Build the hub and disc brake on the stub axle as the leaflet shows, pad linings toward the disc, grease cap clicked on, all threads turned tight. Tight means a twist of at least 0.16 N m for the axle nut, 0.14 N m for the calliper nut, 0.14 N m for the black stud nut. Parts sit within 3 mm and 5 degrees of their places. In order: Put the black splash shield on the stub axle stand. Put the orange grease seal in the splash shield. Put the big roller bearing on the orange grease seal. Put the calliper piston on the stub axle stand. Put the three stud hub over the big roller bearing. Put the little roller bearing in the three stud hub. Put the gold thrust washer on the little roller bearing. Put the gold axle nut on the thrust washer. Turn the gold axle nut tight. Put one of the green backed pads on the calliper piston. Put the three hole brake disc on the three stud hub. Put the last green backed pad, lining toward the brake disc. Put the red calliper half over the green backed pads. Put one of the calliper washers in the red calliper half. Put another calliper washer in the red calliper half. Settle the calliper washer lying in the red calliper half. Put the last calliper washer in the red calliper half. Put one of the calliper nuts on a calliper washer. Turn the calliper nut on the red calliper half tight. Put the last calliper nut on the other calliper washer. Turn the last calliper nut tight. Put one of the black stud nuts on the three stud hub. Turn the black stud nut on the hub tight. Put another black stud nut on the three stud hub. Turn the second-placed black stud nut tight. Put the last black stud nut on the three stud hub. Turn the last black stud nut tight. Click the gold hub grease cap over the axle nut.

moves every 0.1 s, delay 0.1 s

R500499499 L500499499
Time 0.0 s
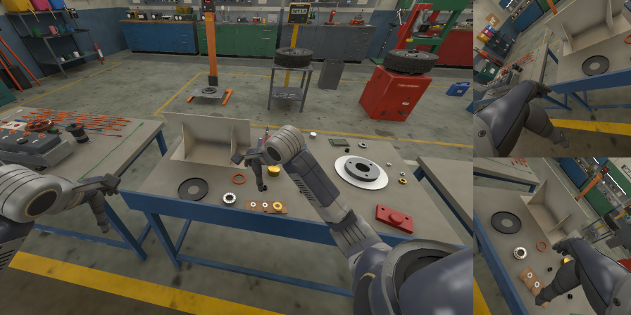C541 R513614359500600500470500595096t515488623i521606624m504606625r487607622l472604602e573613304 L414606321500600500530500405096t515512623i521394624m504394625r487393622l472396602e383599244 E483541

E510509
E532531
R501500499 L501500499 E557554
E568565
E556553
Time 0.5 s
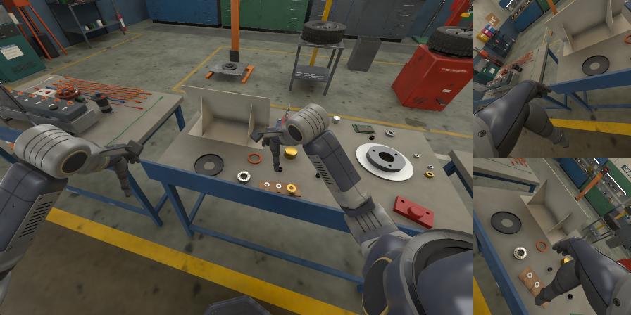C549 R532611358500600500484500599096t515488623i521606624m504606625r487607622l472604602e583610294 L429604334500600500516500401096t515512623i521394624m504394625r487393622l472396602e387596262 E491549

hold
hold
hold
hold
hold
hold
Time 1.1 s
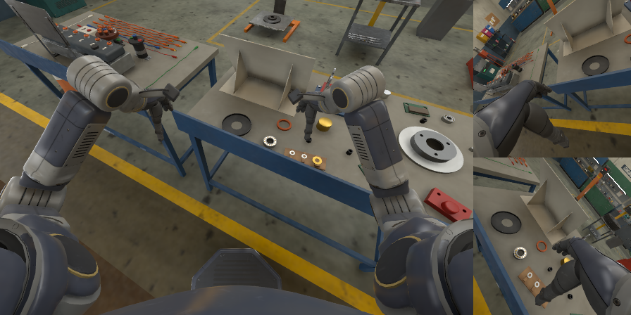C557 R551609353500600500500500600096t515488623i521606624m504606625r487607622l472604602e592607282 L446601346500600500500500400096t515512623i521394624m504394625r487393622l472396602e393593282 E500557

hold
B503500496
B511501485
B522501471
B532501458
B541500447
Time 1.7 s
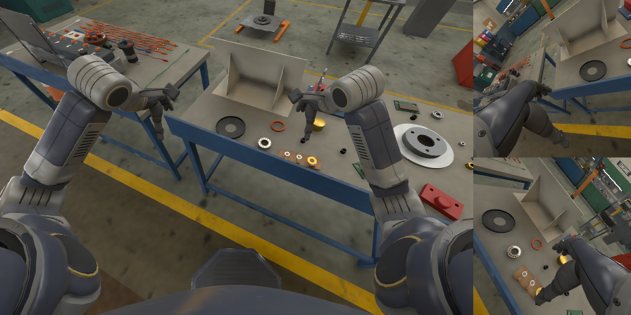C557 R551608354500600500500500600096t515488623i521606624m504606625r487607622l472604602e591607284 L446601347500600500501500400096t515512623i521394624m504394625r487393622l472396602e392593280 E500557

B548500438
B552500432
B552500430
L501498497 B551500431
B548500435
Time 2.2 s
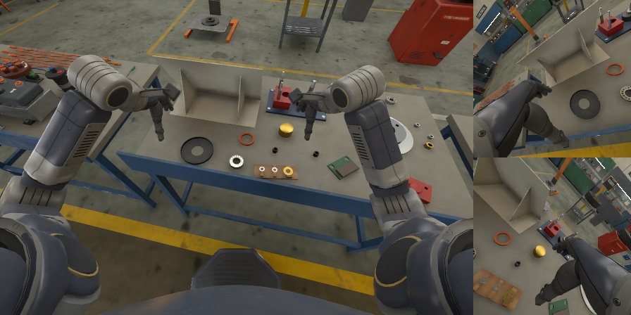C557 R551609353500600500500500600096t515488623i521606624m504606625r487607622l472604602e591607281 L446601346500600499500499400096t515512623i521394624m504394625r487393622l472396602e392593275 E500557

B543500442
B535500453
B526501465
B516501479
hold
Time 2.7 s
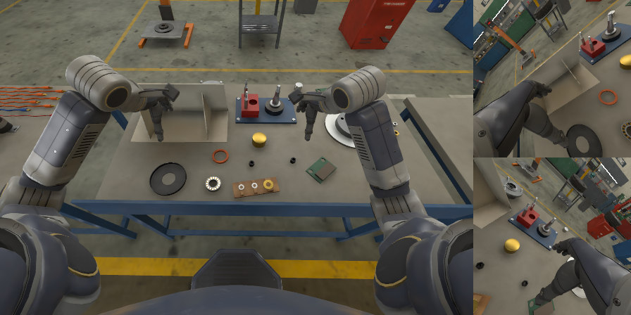C557 R551609352500600499500501600096t515488623i521606624m504606625r487607622l472604602e591607280 L446601345500600499500499400096t515512623i521394624m504394625r487393622l472396602e392593278 E500557

hold
hold
hold
hold
hold
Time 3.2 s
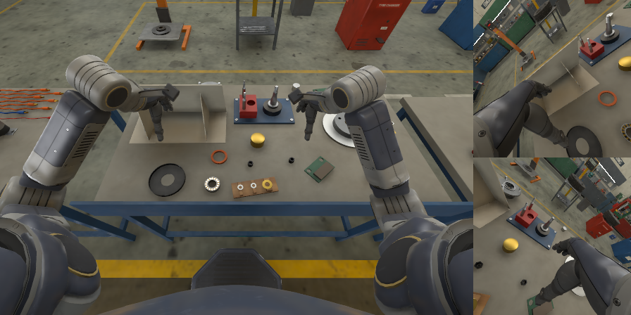C557 R551609353500600500500500600096t515488623i521606624m504606625r487607622l472604602e592607283 L446601346500600500501500400096t515512623i521394624m504394625r487393622l472396602e393593282 E500557

hold
hold
hold
Rm500497500
Ri498500500m500480498r500487501l500497502
